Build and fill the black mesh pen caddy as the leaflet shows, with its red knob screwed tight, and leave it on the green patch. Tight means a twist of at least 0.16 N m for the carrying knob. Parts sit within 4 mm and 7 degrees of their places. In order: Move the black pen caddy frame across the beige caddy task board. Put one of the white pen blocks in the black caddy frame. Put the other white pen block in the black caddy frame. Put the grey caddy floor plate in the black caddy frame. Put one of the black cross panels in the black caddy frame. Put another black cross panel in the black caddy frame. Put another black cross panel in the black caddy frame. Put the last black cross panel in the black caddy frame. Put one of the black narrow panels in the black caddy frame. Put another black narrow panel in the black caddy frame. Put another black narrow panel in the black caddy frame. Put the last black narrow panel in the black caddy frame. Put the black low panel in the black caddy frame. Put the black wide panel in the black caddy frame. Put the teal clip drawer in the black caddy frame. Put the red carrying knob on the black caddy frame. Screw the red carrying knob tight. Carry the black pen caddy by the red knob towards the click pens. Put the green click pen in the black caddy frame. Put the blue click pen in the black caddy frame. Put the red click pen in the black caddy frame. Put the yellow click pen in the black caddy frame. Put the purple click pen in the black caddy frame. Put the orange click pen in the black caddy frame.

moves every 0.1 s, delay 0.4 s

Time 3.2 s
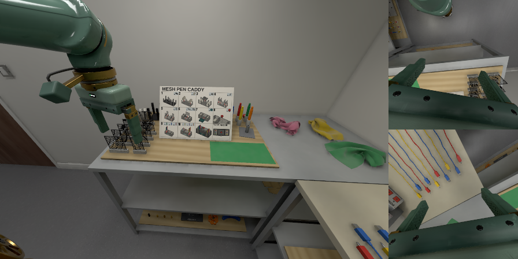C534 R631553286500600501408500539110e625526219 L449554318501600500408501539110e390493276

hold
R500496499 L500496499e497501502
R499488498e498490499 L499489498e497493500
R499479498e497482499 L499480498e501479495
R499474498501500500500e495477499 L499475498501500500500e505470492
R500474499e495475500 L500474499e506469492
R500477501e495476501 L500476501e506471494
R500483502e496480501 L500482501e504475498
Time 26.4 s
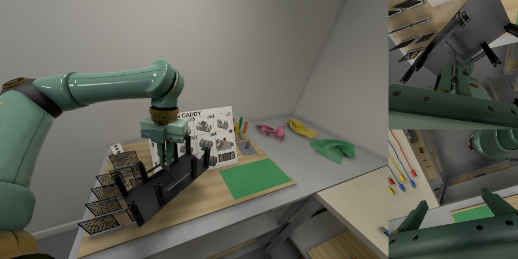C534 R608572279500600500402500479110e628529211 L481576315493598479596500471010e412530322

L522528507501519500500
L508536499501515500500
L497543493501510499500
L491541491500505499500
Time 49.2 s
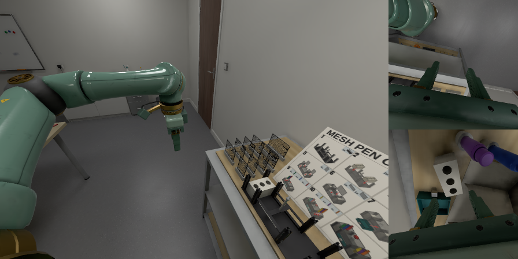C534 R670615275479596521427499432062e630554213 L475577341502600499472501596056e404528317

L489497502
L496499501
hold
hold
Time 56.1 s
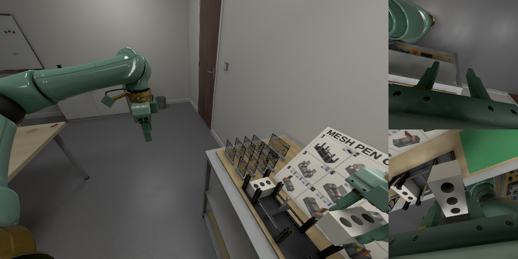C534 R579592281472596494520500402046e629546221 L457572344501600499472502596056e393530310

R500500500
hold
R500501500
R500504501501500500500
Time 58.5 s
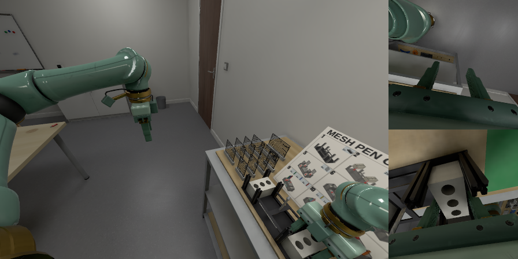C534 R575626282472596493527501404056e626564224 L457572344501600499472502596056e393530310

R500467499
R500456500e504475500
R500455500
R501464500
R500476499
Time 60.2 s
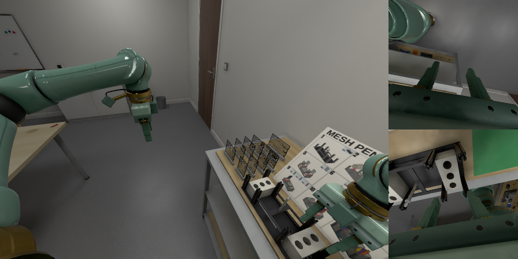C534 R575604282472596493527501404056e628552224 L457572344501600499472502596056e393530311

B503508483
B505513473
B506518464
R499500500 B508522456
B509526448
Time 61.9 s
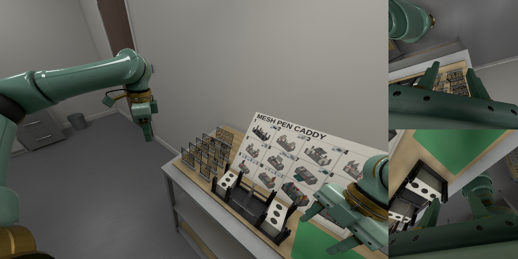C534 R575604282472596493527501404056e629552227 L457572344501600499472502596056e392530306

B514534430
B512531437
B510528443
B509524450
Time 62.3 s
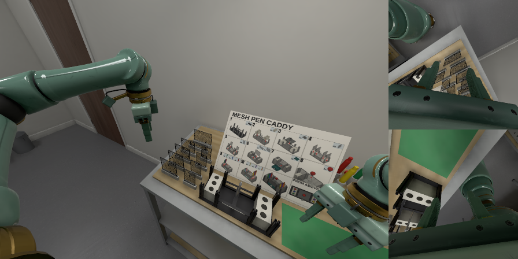C534 R575604282472596493527501404056e628552224 L457572344501600499472502596056e394530311

B507520459
B505516468
B504512476
B503507486
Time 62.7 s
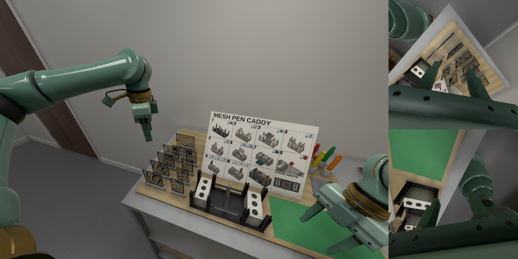C534 R575604282472596493527501404056e628552224 L457572344501600499472502596056e394530311

hold
hold
hold
hold
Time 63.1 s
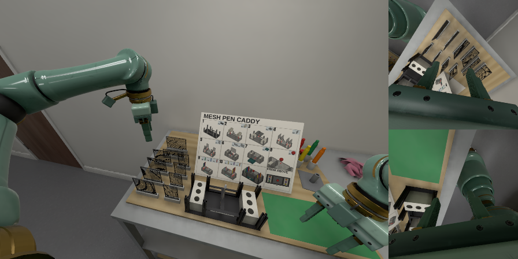C534 R575604282472596493527501404056e628552224 L457572344501600499472502596056e394530310

hold
hold
hold
R510502509503496497480
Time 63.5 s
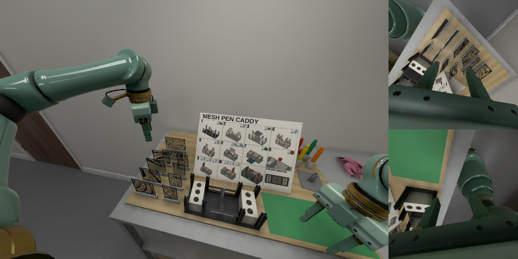C534 R575604282472596493527501404056e628552224 L457572344501600499472502596056e393530311

R520504520505492494500
R528506529507488492500
R532507533509486490500
R534507535510486489500
R534506535510486489500
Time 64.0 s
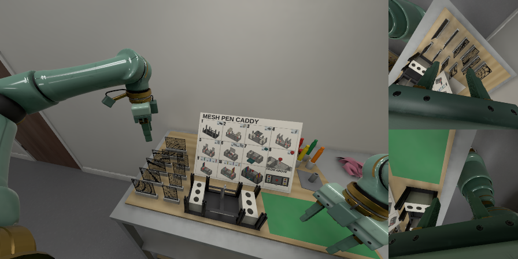C534 R578605284475597494531503405039e627553226 L457572344501600499472502596056e393530311

R534506536510486489500
R534506536510486490500
R533507536510486490500
R534506536510486489500
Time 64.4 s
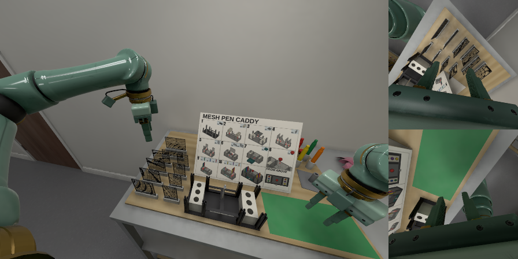C534 R589607296487599501547507412036e626554230 L457572344501600499472502596056e393530310

R534506536510486489500
R533505536510486489500
R533505536511485489500
R533505536511485489500e493506511
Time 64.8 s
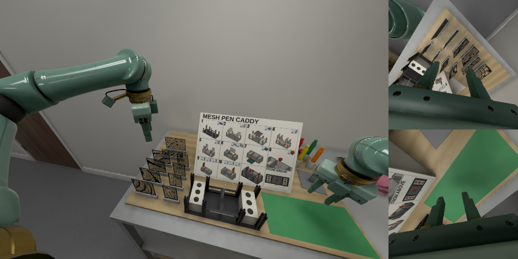C534 R605610313501599514567510427036e622559236 L457572344501600499472501596056e393530310

R534505537511486489500
R532505536510487489500
R525509528508489491500
R517512519506492493500
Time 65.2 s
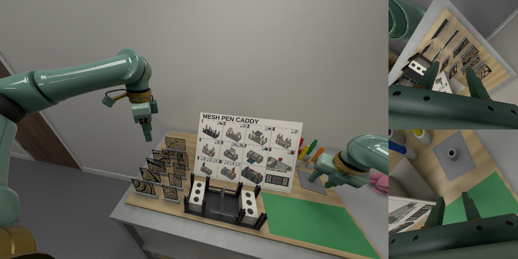C534 R619613328511595528582507444036e619563242 L457572344501600499472502596056e393530310

R509508509504496496500
R503502503
hold
hold
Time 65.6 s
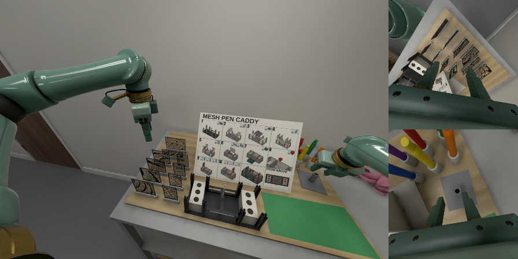C534 R630616340517590539591501458036e615565246 L457572344501600499472502596056e393530310

R502513500501500500500
R504525500502501500500
R503527499
R501519499
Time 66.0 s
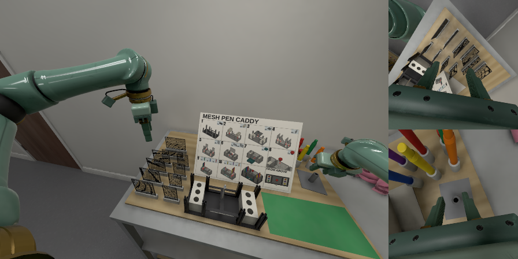C534 R632618342518588543592500461036e614566247 L457572344501600499472502596056e393530310

R500510500
R499503500
hold
hold
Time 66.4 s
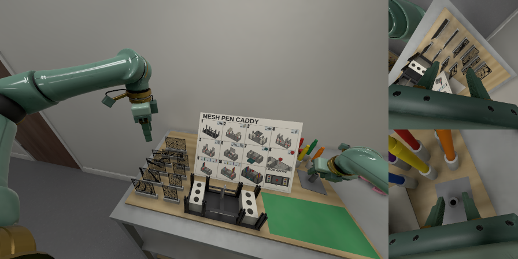C534 R634626342519588544592500461036e613570247 L457572344501600499472502596056e393530310

hold
R500500500500500500464
hold
R500499499
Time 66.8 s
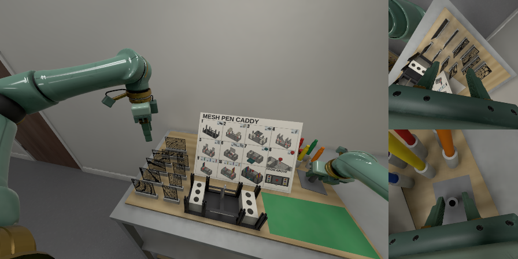C534 R634629343519588544592500461036e612571247 L457572344501600499472502596056e393530310

R500499499
hold
hold
hold
hold
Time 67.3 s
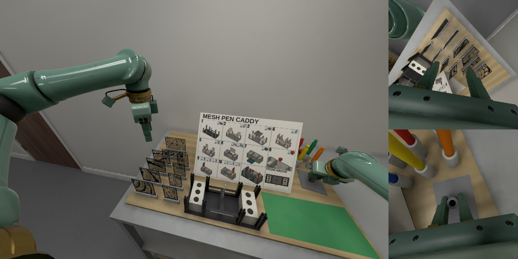C534 R634629343519588544592500461019e612571247 L457572344501600499472502596056e393530310

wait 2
R499483499
R497468496500501500500
R487465484500506500500
R477471471500510500500
R471476463499513500500
R469478461499514501500
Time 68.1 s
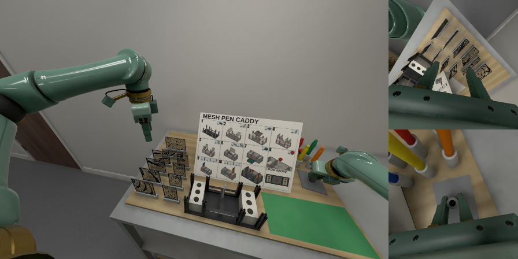C534 R633624342519588544592500461019e614569246 L457572344501600499472502596056e393530310

R467480462499515501500e511487484
R465481465499516500500e507486492
R461482471498517500500
R456482478498517501500
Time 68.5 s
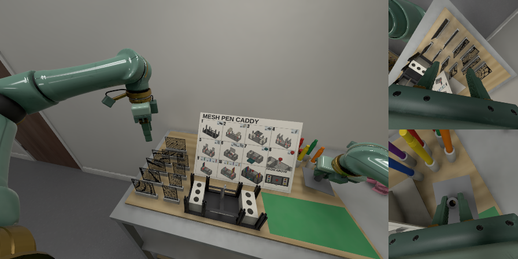C534 R624613331526587541585500447019e621565235 L457572344501600499472502596056e393530311

R452483486499518500500
R450484491499519500500
R449485494499519500500
R449485494499518500500
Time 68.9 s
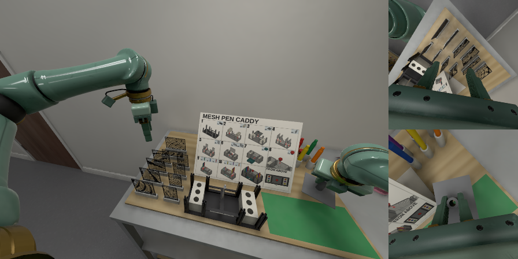C534 R608605317534588534571501429019e622560236 L457572344501600499472502596056e393530311

R449485494499518500500
R449485495499519500500
R449485495500519500500
R448485495500519500500
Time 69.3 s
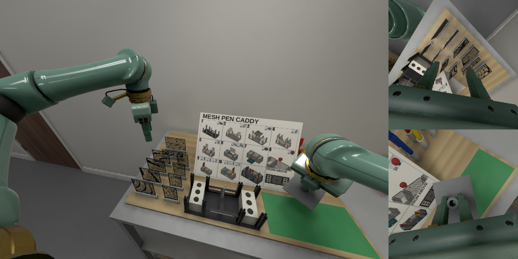C534 R590599314540588526552501415019e617554247 L457572344501600499472502596056e393530310

R448485494500518501500
R449485494500518501500
R449485494500518500500
R448487496500518500500
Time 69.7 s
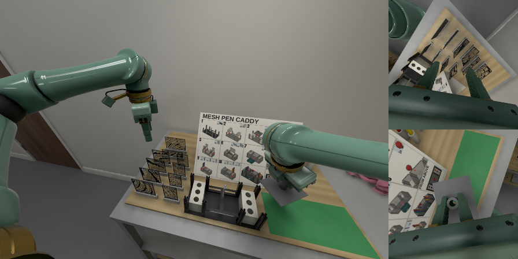C534 R569593312546588514528501404019e602539263 L457572344501600499472502596056e393530310

R449494503500517501500e447491514
R453503509500515501500e451504513
R467514510500510501500
R481519508501505500500
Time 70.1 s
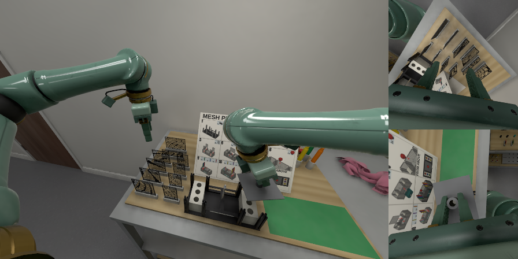C534 R544587310547588500499501400019e575522274 L457572344501600499472502596056e393530310

R493515503501502500500
hold
R501500500500500501500
hold
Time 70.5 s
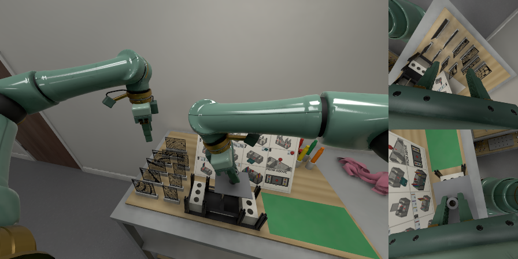C534 R528589313546588491480500402019e561524278 L457573344501600499472502596056e394530310

R500500500
R498503501
R497506502500500499500
R497507501
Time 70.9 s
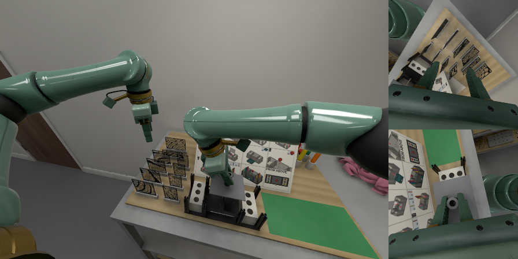C534 R526593314546588491478501402019e559527279 L457573344501600499472502596056e393530311

R499508500
R500508500
R501508500
R500508499
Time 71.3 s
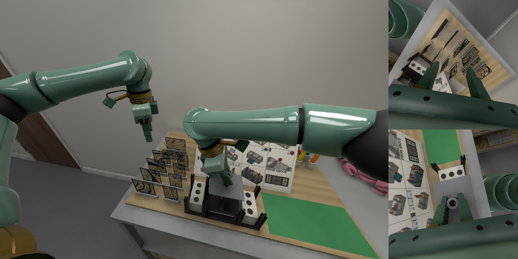C534 R526594315546588490478501402019e558529279 L457573344501600499472502596056e393530311

R500508499
R500505499
hold
hold
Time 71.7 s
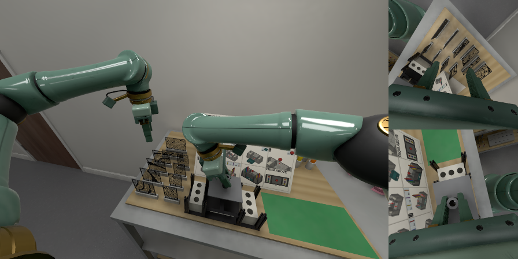C534 R526598315546588490478501402019e557531280 L457573344501600499472502596056e393530311

R500509500
R500518500
R500520500
R499518499
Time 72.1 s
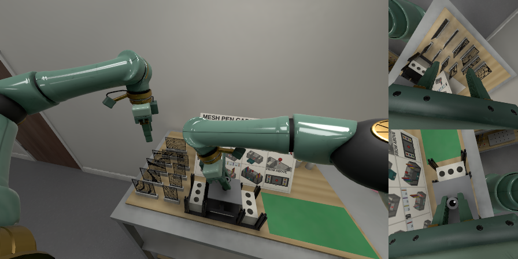C534 R526600315546588490478501402019e557533280 L457573344501600499472502596056e393530311

R499522499
R500527500
R500523500
R500515499
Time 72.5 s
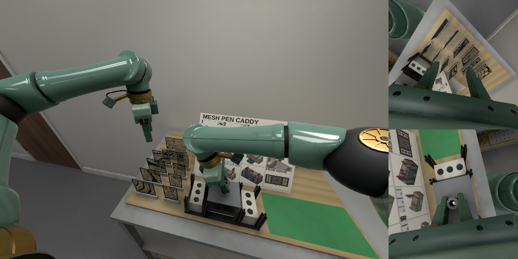C534 R526607315546588490478501402019e557538281 L457573344501600499472502596056e393530311

R500507499
hold
hold
hold
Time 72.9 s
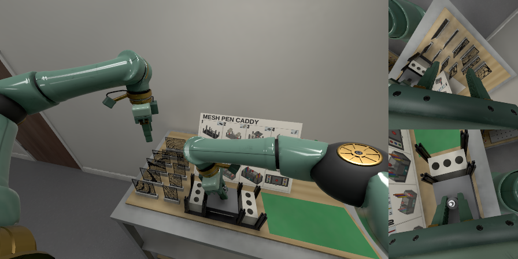C534 R526616315546588490478501402019e556544282 L457573344501600499472502596056e393530311

R500502499500500500510
hold
hold
hold
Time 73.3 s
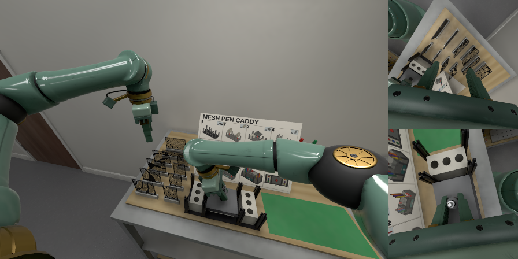C534 R526617315546588490478501402019e556545282 L457573344501600499472502596056e393530311

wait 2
R500484500 L497510493500505500467
R502468499 L494520486500510500500
R509460496501503501500 L490529481500513500500
R519462491502508503500 L489533478501515500500
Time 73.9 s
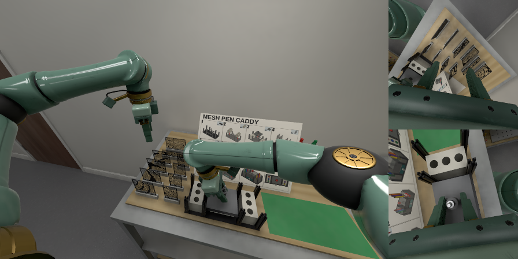C534 R526618315546588490478501402029e556545282 L457573344501600499472502596056e393530311

R533470486504513504500 L489536477501517500500
R542478482504516505500e554478483 L489536476500518500500
R546482480505517506500 L489536476500517500500
R546483480505518506500 L489535478500516500500
